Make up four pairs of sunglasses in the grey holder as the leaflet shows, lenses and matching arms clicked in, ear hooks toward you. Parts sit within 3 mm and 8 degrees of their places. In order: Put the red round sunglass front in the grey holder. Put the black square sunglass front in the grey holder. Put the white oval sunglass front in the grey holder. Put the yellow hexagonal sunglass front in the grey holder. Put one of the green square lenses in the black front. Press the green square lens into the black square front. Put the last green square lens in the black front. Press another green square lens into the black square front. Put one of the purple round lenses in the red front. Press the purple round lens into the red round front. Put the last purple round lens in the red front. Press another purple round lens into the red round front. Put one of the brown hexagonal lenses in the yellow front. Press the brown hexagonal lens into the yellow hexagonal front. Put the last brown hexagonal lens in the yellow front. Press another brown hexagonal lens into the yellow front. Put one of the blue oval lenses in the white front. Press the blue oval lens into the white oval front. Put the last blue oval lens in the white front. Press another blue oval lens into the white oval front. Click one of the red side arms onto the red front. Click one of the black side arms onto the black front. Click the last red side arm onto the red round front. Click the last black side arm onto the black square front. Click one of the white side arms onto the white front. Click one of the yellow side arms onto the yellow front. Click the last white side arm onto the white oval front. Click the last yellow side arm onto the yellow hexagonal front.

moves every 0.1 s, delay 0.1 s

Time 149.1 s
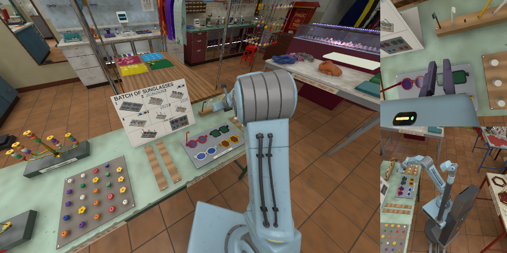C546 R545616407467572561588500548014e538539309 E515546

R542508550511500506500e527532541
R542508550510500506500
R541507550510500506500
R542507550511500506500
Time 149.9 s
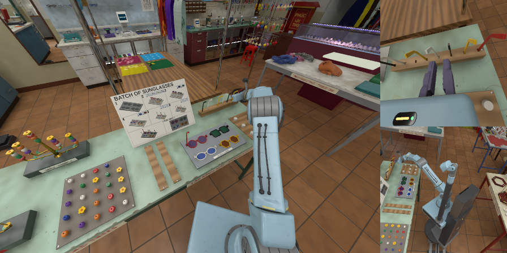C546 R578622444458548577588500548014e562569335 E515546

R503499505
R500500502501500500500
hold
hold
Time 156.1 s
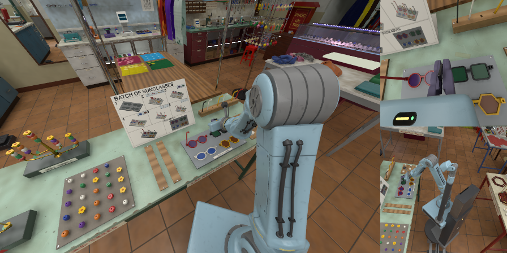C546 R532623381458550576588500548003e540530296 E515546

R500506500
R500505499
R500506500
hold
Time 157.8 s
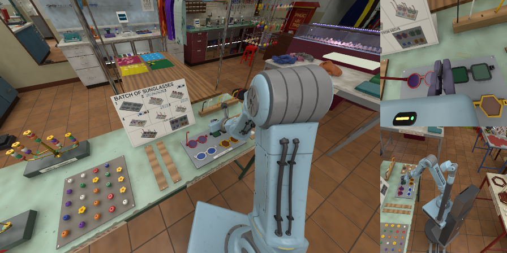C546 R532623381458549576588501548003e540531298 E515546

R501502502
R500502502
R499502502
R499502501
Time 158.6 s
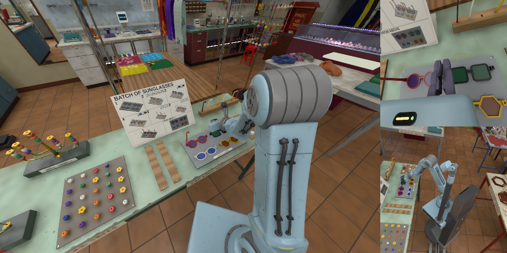C546 R532623382458550576588500548003e539531298 E515546

hold
R500505500
R500506500
hold
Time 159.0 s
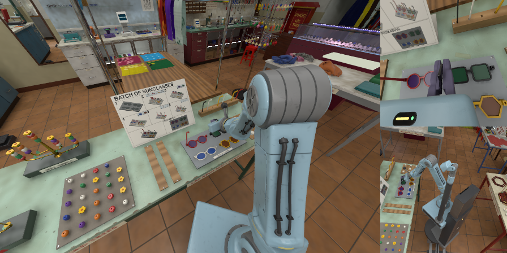C546 R532624382458549576588500548003e539531298 E515546

hold
R500504500
R500502500
R499502501
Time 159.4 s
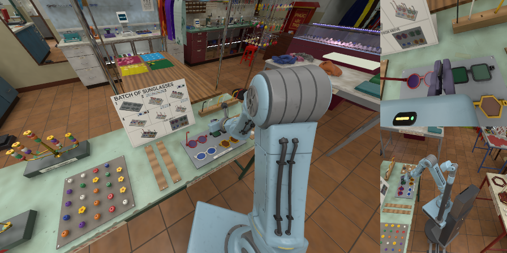C546 R532623382458549576588500548003e539531298 E515546

R499502502
R499502502
R499502502
R500502500
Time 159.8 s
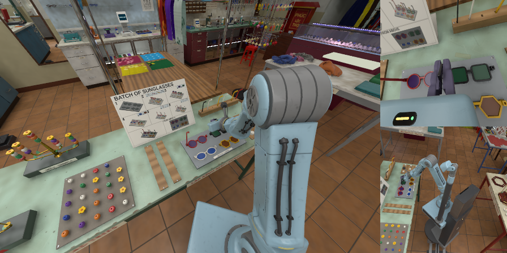C546 R532623382458550576588500548003e539531298 E515546

R501502498
R502502496
R502502496
R502502497
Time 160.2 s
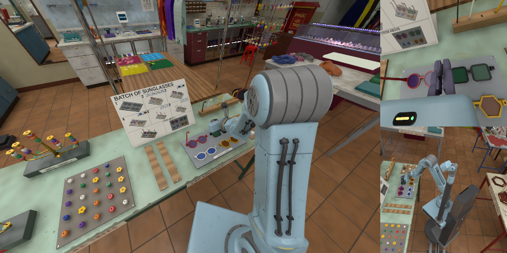C546 R532624381458550576588500548003e540531298 E515546

hold
R500500500
R499500502
R497500501
R497500500
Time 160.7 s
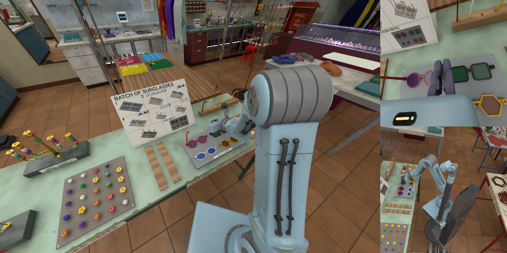C546 R532624381458550576588500548003e539531298 E515546

R501500501
R504500502
hold
R499500500
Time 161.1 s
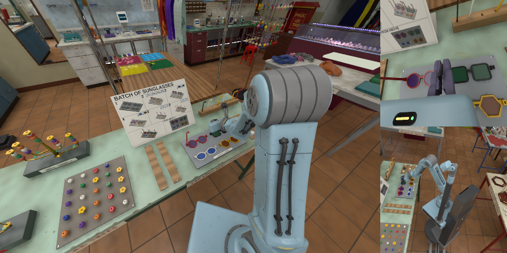C546 R532624382458550576588501548003e540531298 E515546

R499501499
R499502499
R500502500
R500502500
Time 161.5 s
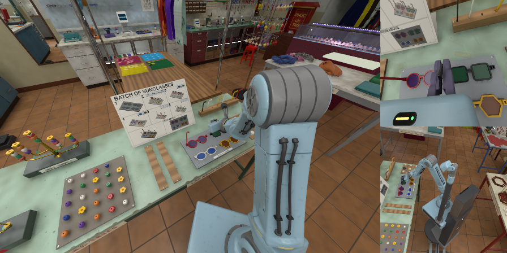C546 R532624381458550576588500548003e539532298 E515546

R500502500
hold
hold
hold
R500503501
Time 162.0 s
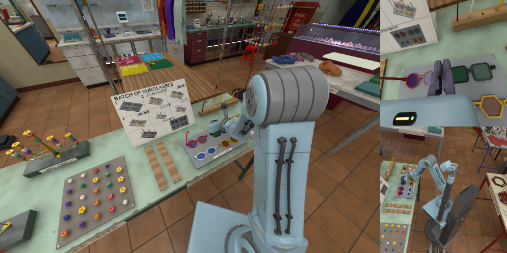C546 R532625381458550576588500548003e539532299 E515546

R499506501
R499509502
R499511502
R499511502
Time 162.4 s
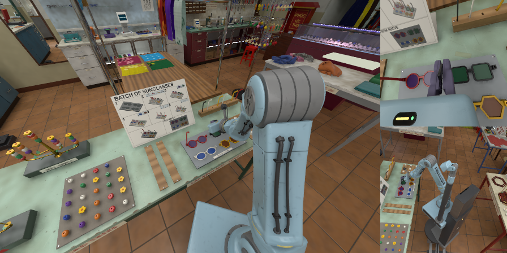C546 R532625382458549576588500548004e539533300 E515546

hold
hold
R499512502
R499513502
hold
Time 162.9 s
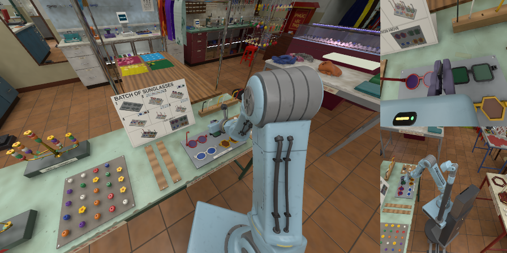C546 R532625382458548577588501548004e539533301 E515546

hold
hold
R500507500
R501502499
R501501499
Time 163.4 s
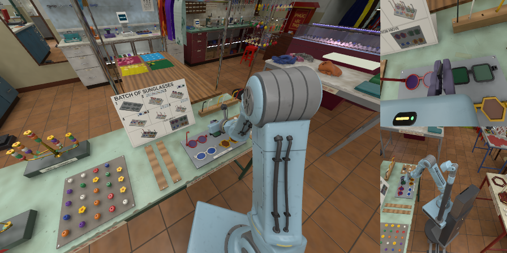C546 R532626382458548577588500548003e539533300 E515546

R501501499498500499513
hold
R500500500
hold
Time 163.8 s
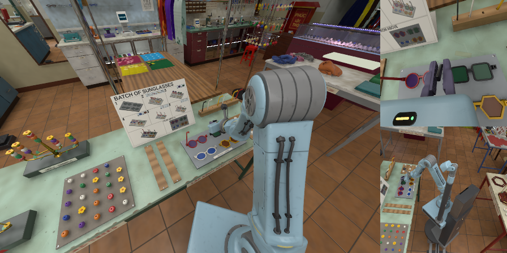C546 R532626381458550576588501548019e539532299 E515546

hold
hold
R502500501
R504498501
R507489496
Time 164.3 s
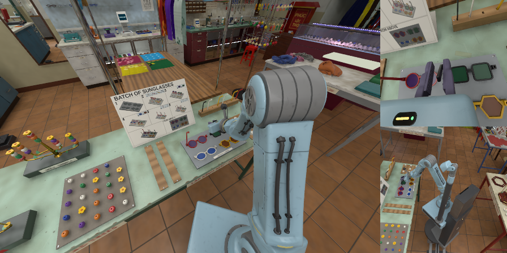C546 R532626382458550576588501548019e539532299 E515546

R509479491
R510471486
R511469486501500500500
R514475495502501500500
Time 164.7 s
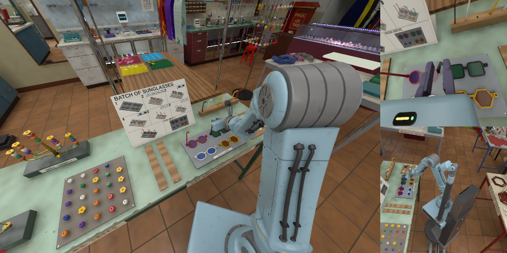C546 R537615377458550576588500548019e544525287 E515546

R519485510503503501500
R526497531506504503500
R533506545509505504500
R536512553510506504500
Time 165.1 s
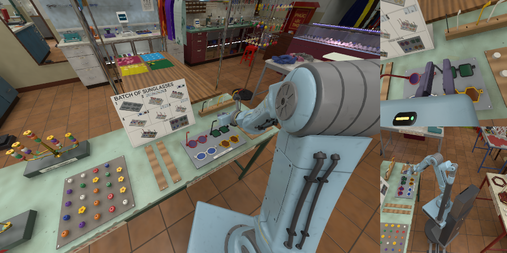C546 R546610385460543581590500544019e547529295 E515546

R537511552510507504500
R537511553511507504500
R536512553511507503500e508537546
R536514551510507503500e510540544
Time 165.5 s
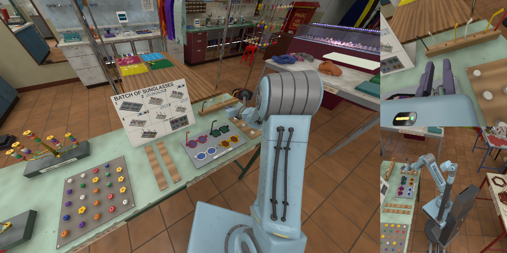C546 R560615405466530589593499536019e550539311 E515546

R536516551510506504500e514544541
R537517551511506504500
R536518550510507503500
R536518550510507503500
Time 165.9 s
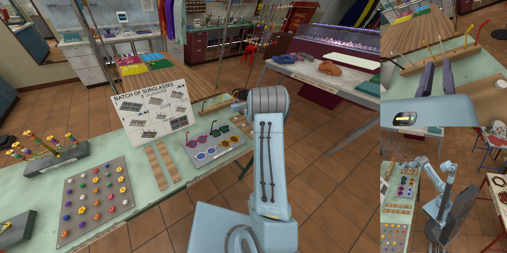C546 R578622430474513596596499526019e558563332 E515546

R536518550510507504500
R534517547510506504500
R529515540509505503500
R519510526506504502500
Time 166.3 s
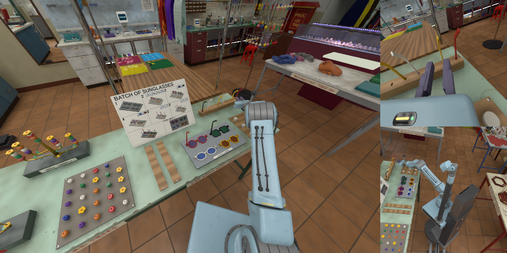C546 R593629451482498598598501518019e569588342 E515546

R508504511
hold
R500501501
hold
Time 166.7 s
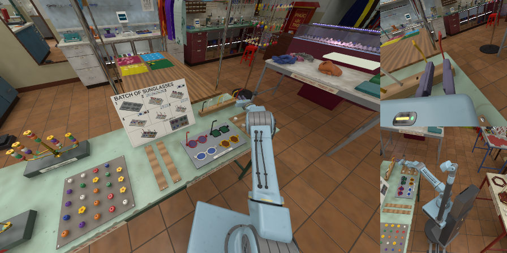C546 R597631455485495599599502515019e570592343 E515546

hold
hold
R499500505
R498500511
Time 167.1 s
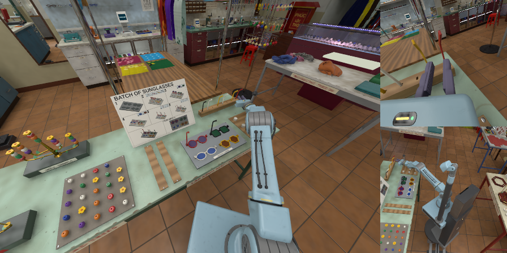C546 R597631456485495599599502515019e570592343 E515546

R497500519
R496499524
R496499523500500501500
R497499519
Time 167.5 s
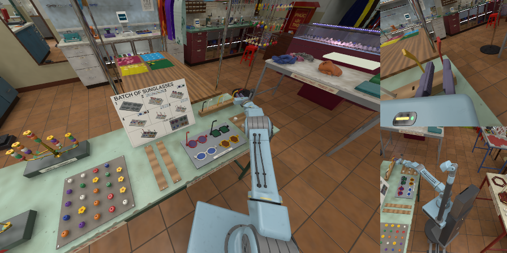C546 R595631465485495599599502515019e573603345 E515546

R499499513
R499500507
R499499503501500500500
hold
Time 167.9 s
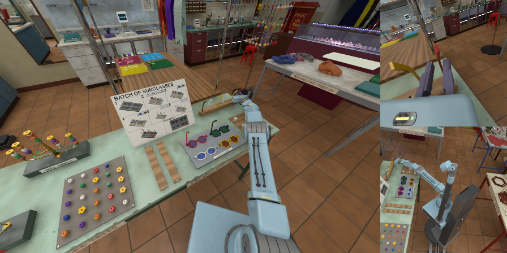C546 R594631469485494599599502515019e574609346 E515546

hold
hold
R500500500500500500481
hold
hold
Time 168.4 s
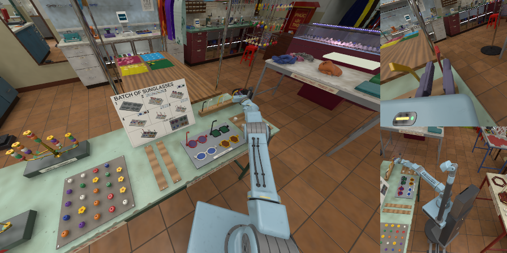C546 R594631469485494599599502515012e574610346 E515546

hold
hold
hold
hold
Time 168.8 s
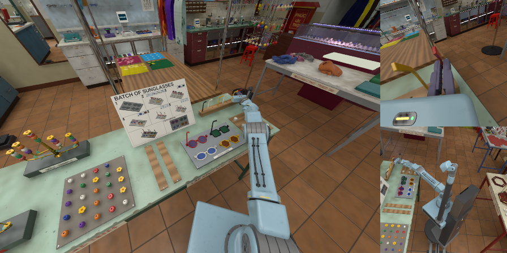C546 R594631469484494599599503516003e574610346 E515546

hold
R503493500
R503485499
R504474498
R504468497
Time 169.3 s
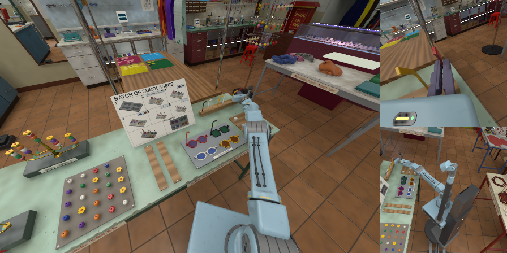C546 R594627469484495599599503516003e574605345 E515546

R505469495e495476497
R506474491
R508484483
R510484474
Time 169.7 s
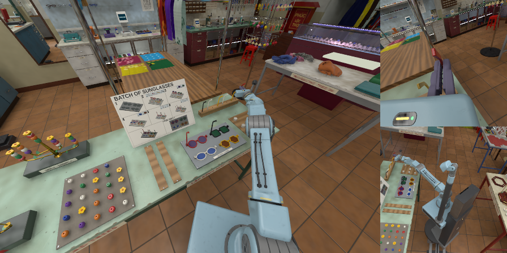C546 R597616465485494599599502515003e572594343 E515546

R500473470499498500500
R487460471499497499500
R479451472500497499500
R475449471499497500500e479447474
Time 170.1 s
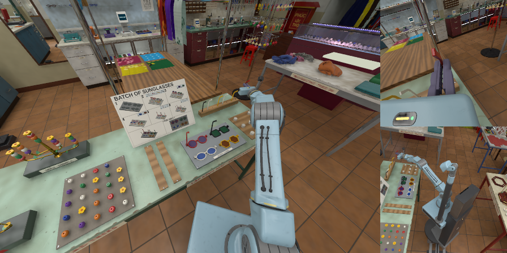C546 R594603453483495598598501517003e569577338 E515546

R473453470499496500500
R470459467499496499500
R465477461499495499500
R459494455499494500500
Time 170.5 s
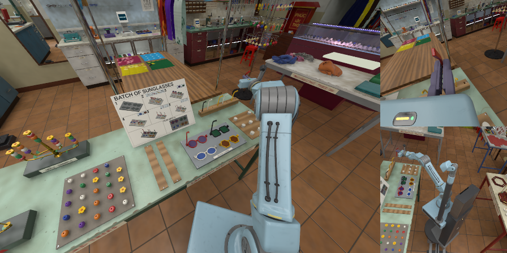C546 R580584437476496597597501524003e558550322 E515546

R457503452499494500500
R456504450499493499500
R456505451499493499500
R457506452499494500500
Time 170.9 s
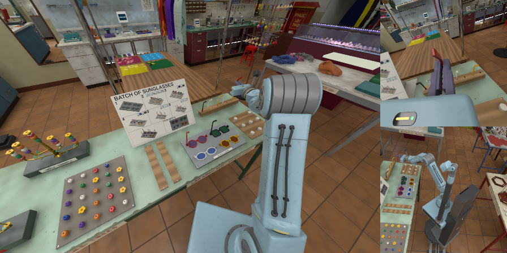C546 R562586416468497595595501532003e552537308 E515546

R455505450499494499500
R455505450499493499500e487480469
R456505451499493499500e488483471
R457506452499494499500
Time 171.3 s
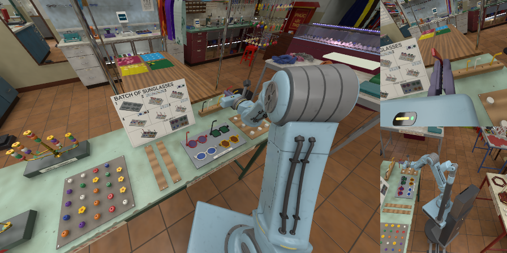C546 R543588395460499592592500540003e547529295 E515546

R458508452499494500500
R463514458499494500500
R474532471
R486549485500497500500
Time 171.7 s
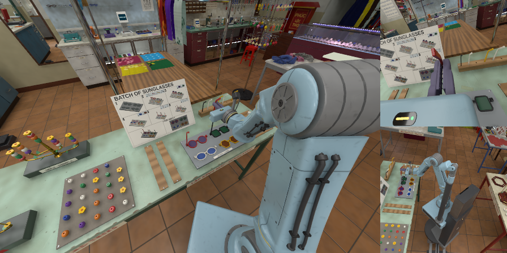C546 R528595377454500589589500546003e543526290 E515546

R493559495
R496559497
R497548497
R498536498
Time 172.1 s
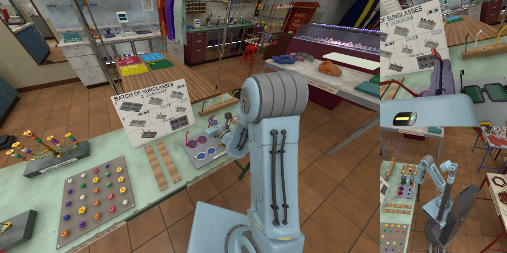C546 R526619375452500588588500548003e540541311 E515546

R499517499
R500505500
R500500500
hold
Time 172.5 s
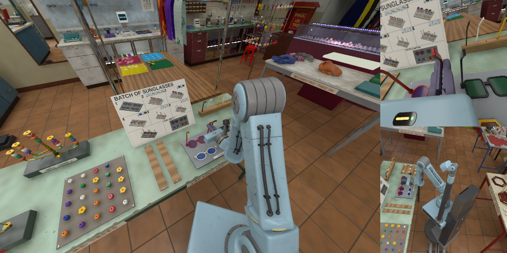C546 R526624375452500588588500548003e539544316 E515546

hold
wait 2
R498501504
R497502507
R497505506
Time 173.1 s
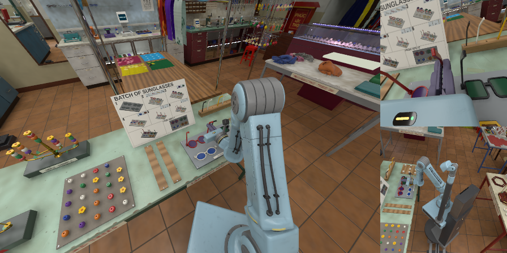C546 R525624376452499588588500548003e539545316 E515546

R498507503
R499507501
R500506500
R500503500
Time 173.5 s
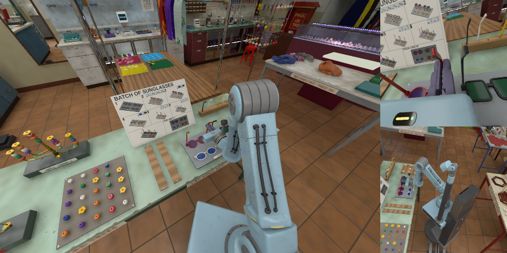C546 R525627377452500588588500548003e538547318 E515546

hold
hold
hold
R500503500
R500506500
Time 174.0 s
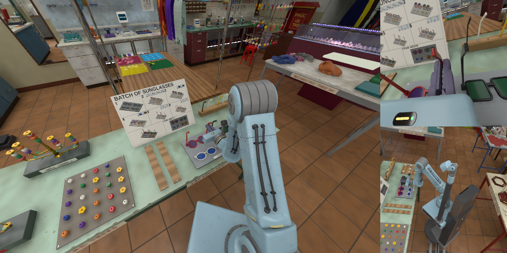C546 R525628377452500588588500548003e538548319 E515546

R500507500
R500508500
R500508501499500499500
hold
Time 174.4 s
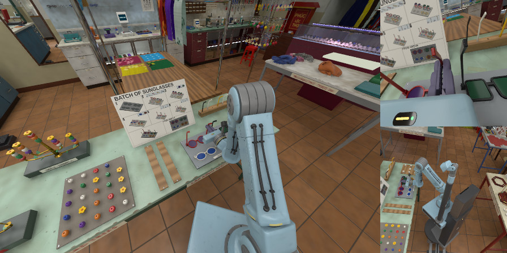C546 R525628378452498588588501548003e538549321 E515546

R499508500
hold
R499507500
R499504500
R500501500
hold
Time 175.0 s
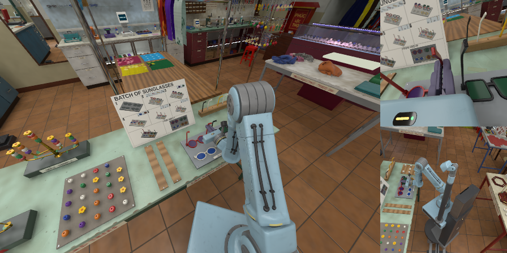C546 R525628377452498588588500548003e538549320 E515546

R500501499499500499513
hold
R500500500
hold
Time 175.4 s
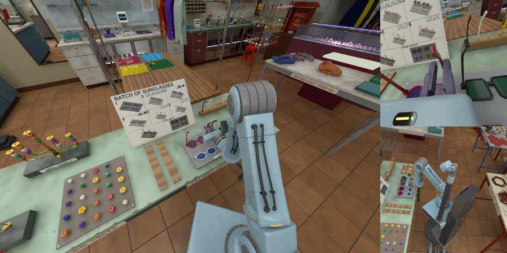C546 R525628377452500588588500548019e538548319 E515546

hold
hold
R502499501
R504497502
R505487500
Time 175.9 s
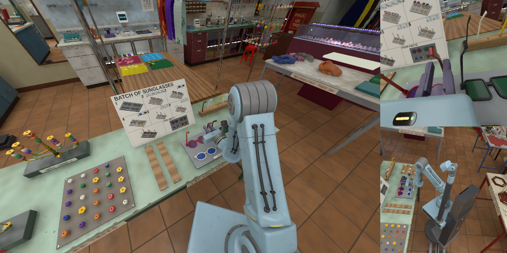C546 R525628378452500588588500548019e539548319 E515546

R505477498
R504468496
R503464497
R501465504496500498500
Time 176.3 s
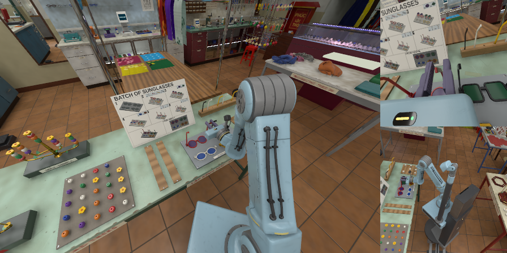C546 R527615376452500588588500548019e541537307 E515546

R500472513491500495500e499476462
R500482523487500493500e493484471
R499491529484500491500e488492482
R499497533483500490495e486497492
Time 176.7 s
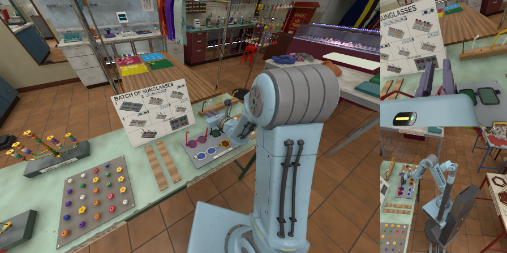C546 R527606386453520586588500548019e538530295 E515546

R499502532482500490500e490502501
R500509531482500491500e497506509
R500512532483501491500e503508515
R500510530484501491500e503510517
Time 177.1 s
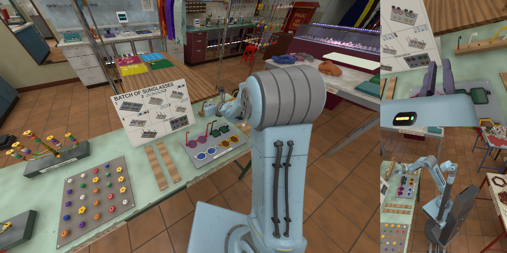C546 R527609399457548577588500548014e537532298 E515546

R500509526486500492500e498512518
R499508524487500493500e489515519
R500508524487500493500e481518521
R499509525487500492500e473525524
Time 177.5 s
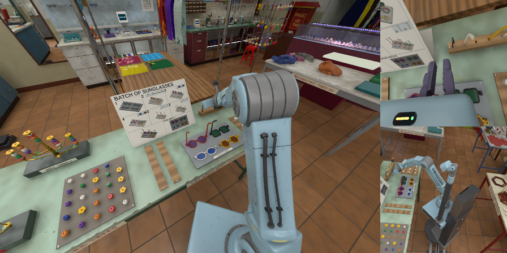C546 R527613411464567565587500549014e533539307 E515546

R499511527485500492500e472533529
R499511529484500491500
R500509524486501492500
R501506514492501495500
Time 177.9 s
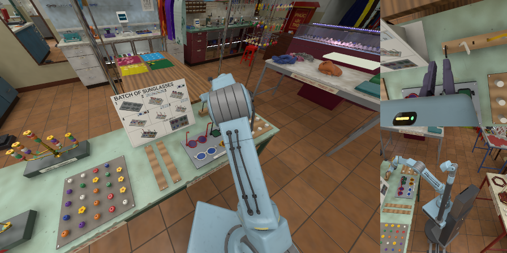C546 R526617422473584548588500548014e523553320 E515546

R501502505497500498500
hold
hold
hold
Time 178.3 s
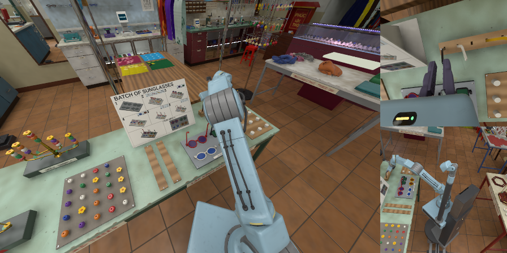C546 R527617423475585546588500548014e523556322 E515546

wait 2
R499504502
R498510505
R496517508
R494520510
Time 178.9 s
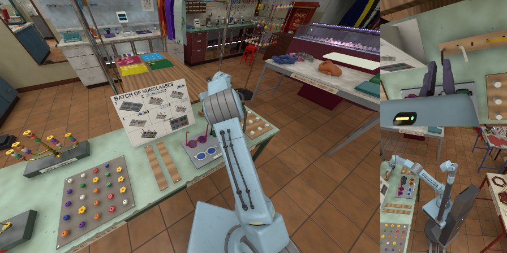C546 R526619424475585546588500548014e523557323 E515546

R494519510
R495515509500500500500
R497510505
R498506503
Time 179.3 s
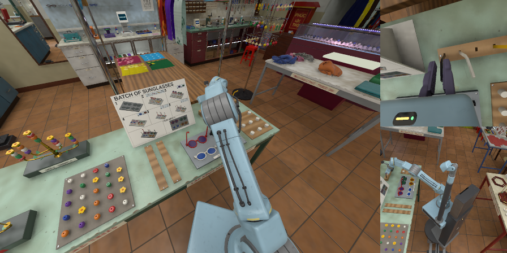C546 R524628429475586545588500548014e522564328 E515546

R499503501
hold
hold
R500500500500500500486
